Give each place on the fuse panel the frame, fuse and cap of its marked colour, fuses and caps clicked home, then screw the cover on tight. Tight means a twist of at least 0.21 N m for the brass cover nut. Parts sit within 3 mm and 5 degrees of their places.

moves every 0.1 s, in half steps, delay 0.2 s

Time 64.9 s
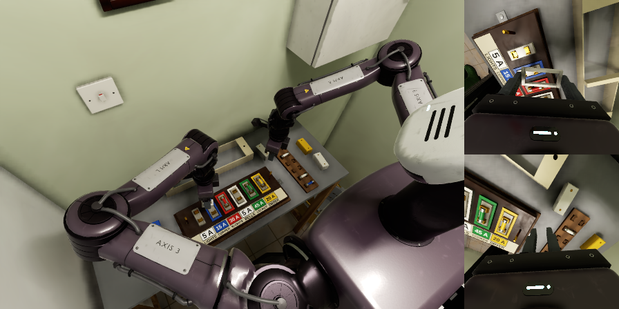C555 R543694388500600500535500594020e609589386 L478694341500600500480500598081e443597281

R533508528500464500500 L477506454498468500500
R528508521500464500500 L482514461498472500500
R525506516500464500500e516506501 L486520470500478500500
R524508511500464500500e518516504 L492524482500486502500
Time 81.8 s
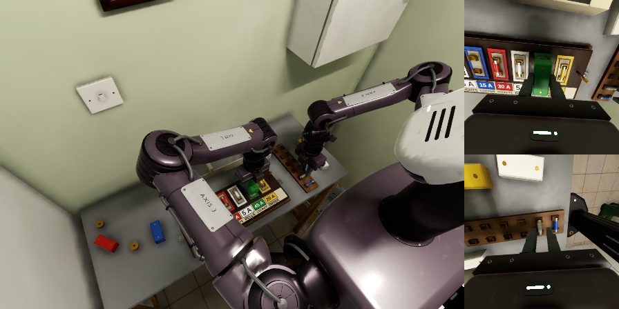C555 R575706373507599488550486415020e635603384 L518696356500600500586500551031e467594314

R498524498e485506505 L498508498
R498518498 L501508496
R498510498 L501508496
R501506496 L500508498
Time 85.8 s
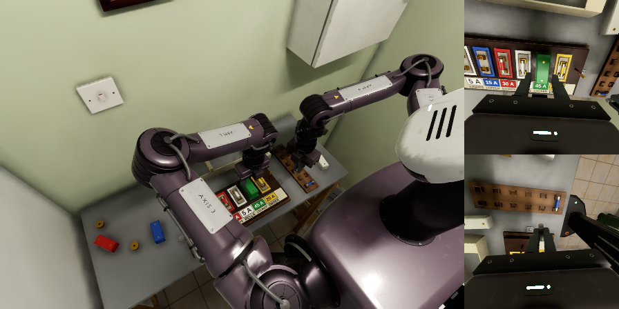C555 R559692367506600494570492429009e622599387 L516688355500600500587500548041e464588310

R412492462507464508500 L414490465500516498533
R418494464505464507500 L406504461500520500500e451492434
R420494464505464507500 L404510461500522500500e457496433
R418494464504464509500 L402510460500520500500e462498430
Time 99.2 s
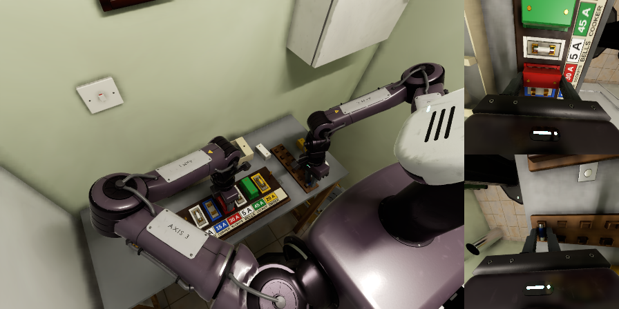C555 R580713365512597479451524584016e633605385 L494701342500600500550500413071e449599294

L500508498
L500516498
L500520498
L501522496
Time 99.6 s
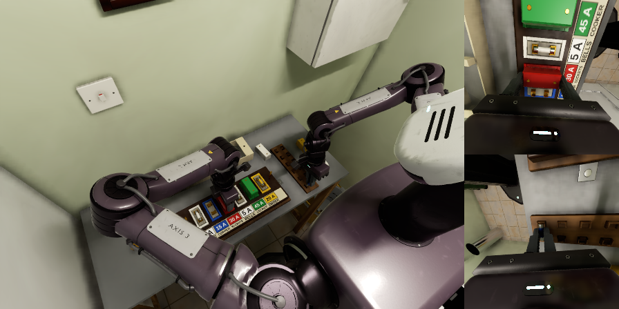C555 R580713365512597479451524584009e633605385 L494703342500600500550500413071e449600294

L501522496
L501520496
L501512496
L501502496
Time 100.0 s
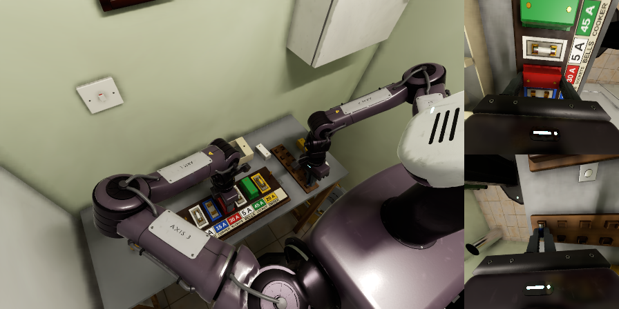C555 R580713364512597479451524584009e633605385 L494704342500600500550500413071e449601295

L501496496
L501492496
L501490496
hold
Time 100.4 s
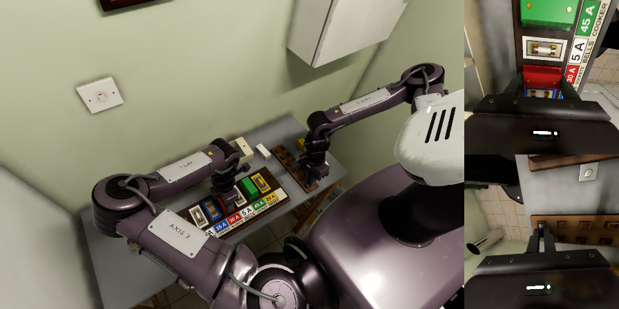C555 R580713365512597479451525584009e633605385 L494704342500600500550500413071e449601294

hold
R501488496 L502496498500500500511
R501474496 L502500498
R501454496 L500502498
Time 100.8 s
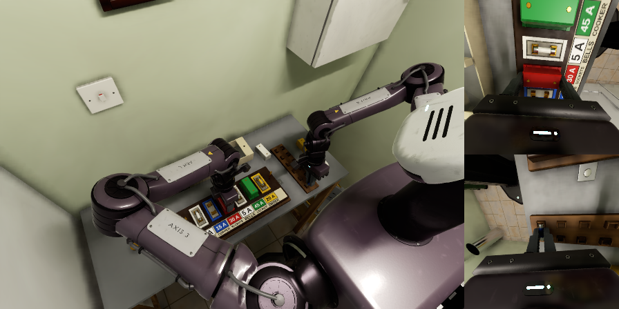C555 R580712365512597479451524584009e634604385 L494704342500600500550500413071e449600294

R498436498
R487430495500504500500
R475436491500512500500 L500498498
R458454485500520500500 L501488496
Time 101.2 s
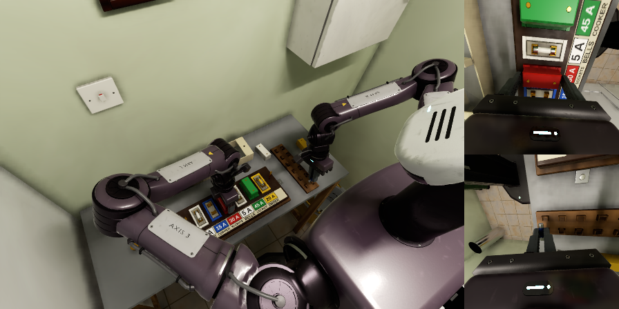C555 R579699364511597479452523584009e637599383 L494704342500600500550500413082e449601295

R441472479500526500500 L499474496
R428488474500532500500 L495456497
R422496475500536500500e437500515 L489444494
R420500472500538500500 L476450487500502500500e490468471
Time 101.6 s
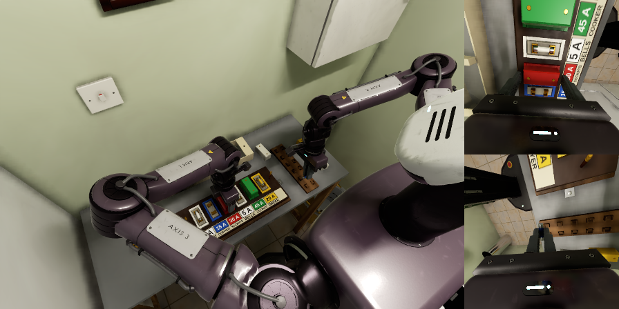C555 R567692360507597478469524592009e630597385 L494698342500600500550500413082e448598293

R418500472502538500500 L459464481
R418500472502538502500 L441486473500504500500
R420500474502536502500 L424506465
R419498476502538500500 L416516463500504500500
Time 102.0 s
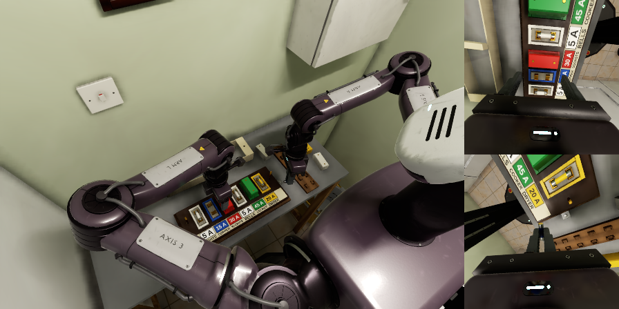C555 R549692355501597477497523597009e615599388 L485691338500600500548500412082e445593283

R420498474502538500500 L412520462500506500500
R422500475500538500500 L410522462
R421500477500538500500 L412522462500504500500
R423498477502536500500 L414522463500504502500e493508447
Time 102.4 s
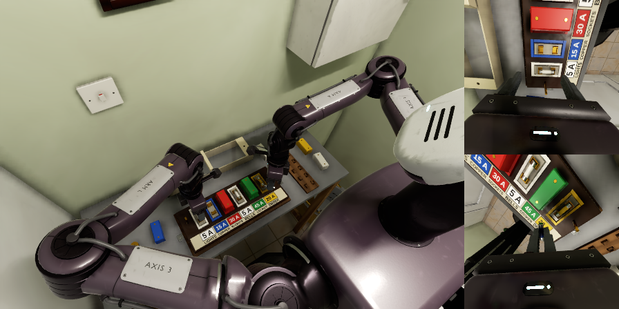C555 R530692349495597478525522594009e601602387 L465695330500600500545500411082e440596267

R423498477502536500500 L414522463500504502500e497504456
R424500475502538502500 L414520463500506500500
R424500475502538502500 L418520464
R423498477502538500500e431504470 L437524472500502502500
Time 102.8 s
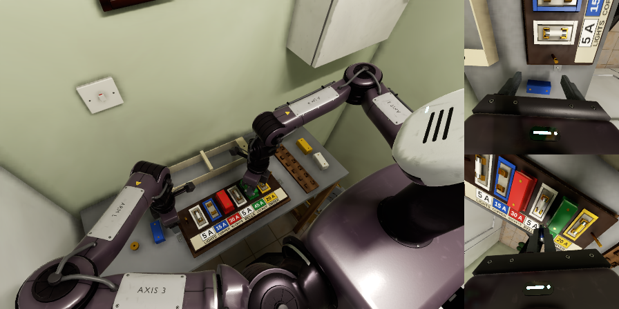C555 R512693344489598481551522583009e586606384 L445700322501600500542500409082e439599255

R425498477500538500500 L461526481500502502500e498520491
R425500479500536500500 L484516490
R429502478502534500500
R439508480502530502500
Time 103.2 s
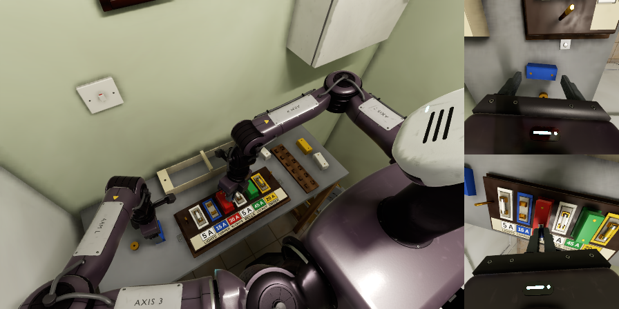C555 R495693339485598486573521565009e572608377 L435706317500600500541500409082e439602251

R452518485502524502500
R469522491500516500500
R485520495500510500500 L502498500
R497512497
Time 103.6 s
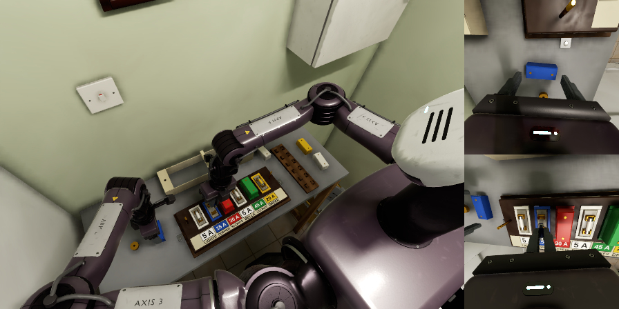C555 R483696335483598489584520551009e562611370 L435706317500600500541500409082e439602251

hold
hold
hold
hold
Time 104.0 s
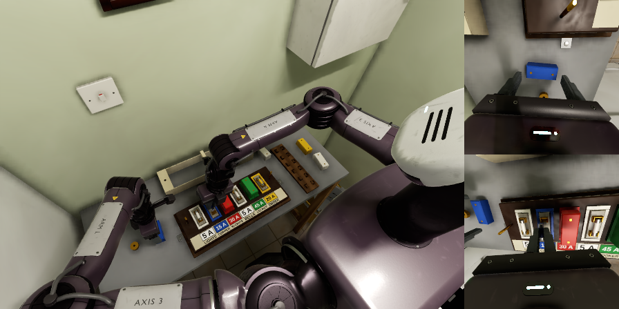C555 R482698335482598490585521549009e561612369 L435706317500600500541500409082e439602252

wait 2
R504498501 L504496499
R506498501
hold
L504498501
hold
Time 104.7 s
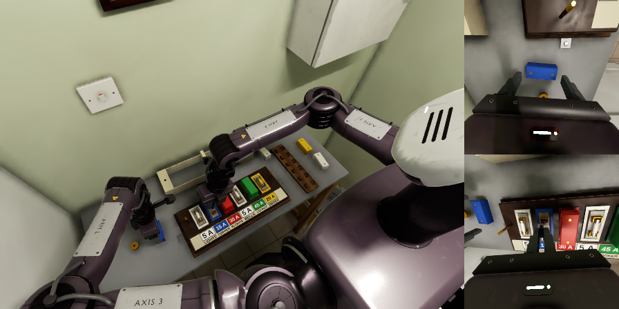C555 R482698335482598490585521549009e562612369 L435705317500600500541500409082e439602251

hold
hold
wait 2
R502506498 L502514498
R502512498 L502530498
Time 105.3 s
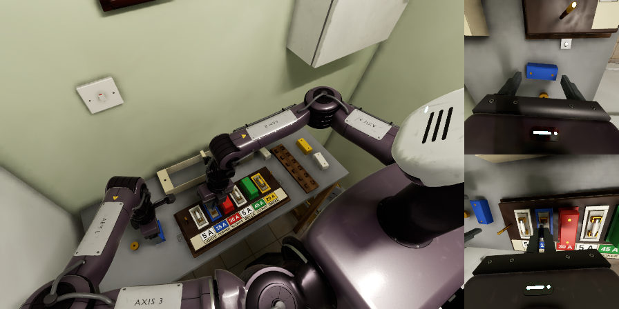C555 R482698335482598490585521549009e562612369 L435705318500600500541500409082e439602252

R502514498 L500534498
R502514498 L502528498
R504512499 L502520498
R504508499 L502510498500500500479
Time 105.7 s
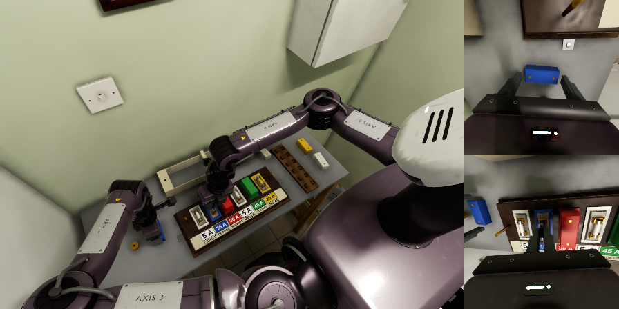C555 R482701335482598490585521549009e561614369 L435712318500600500541500409082e439604254

R504504499
R502502498
R502508500
R504516501
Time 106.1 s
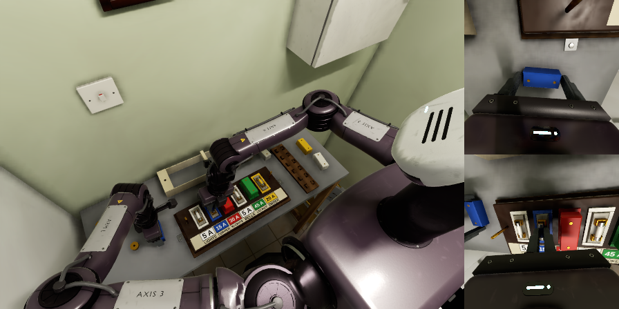C555 R482703335482598490585521549009e561615369 L435714317500600500541500409082e439605255

R502518498
R502524498
hold
L500500500
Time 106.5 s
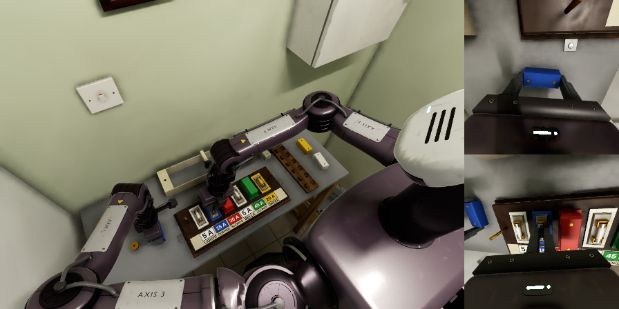C555 R482705335482598490585521549009e561616368 L435714317500600500541500409071e439605255

R504510499
R504502499
R504498499
R504494499
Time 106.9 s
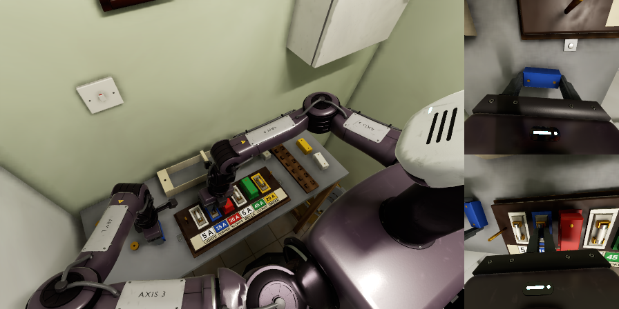C555 R482705335482598490585521549009e561616368 L435714317500600500541500409071e439605255

hold
hold
R502498498500500500511
R502500498
hold
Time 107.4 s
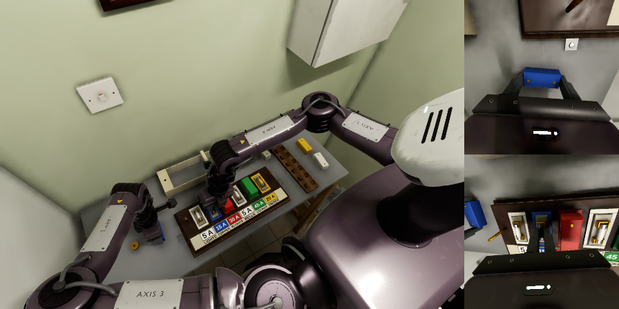C555 R482705335482598490585521549009e561616368 L434714318500600500541500409071e439605255

R504502499
hold
R502498498
R502484500
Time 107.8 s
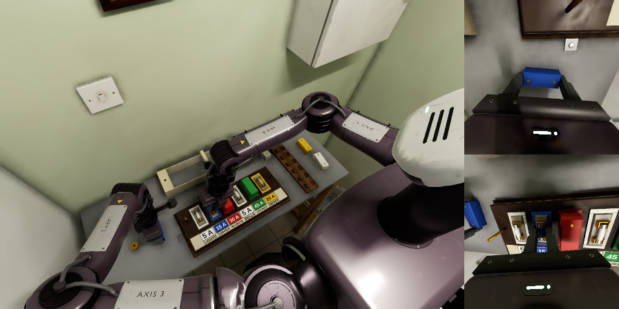C555 R483705335482598490585521549020e561616368 L435714317500600500541500409071e439605255

R504470501
R509452504
R516438510500500500523
R530442523
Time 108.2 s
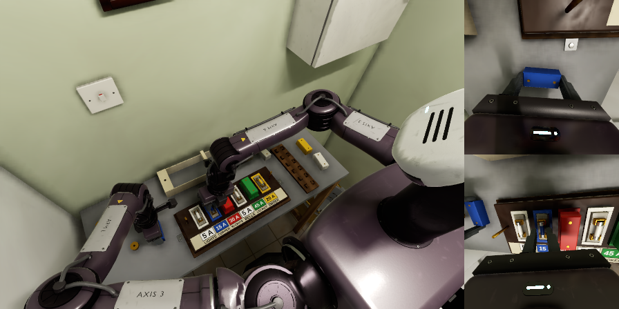C555 R483699336482598490585521549020e562613370 L435714317500600500541500409071e439605255

R546460535
R565480551
R578496562500500498500e570490544
R583504567e577494541
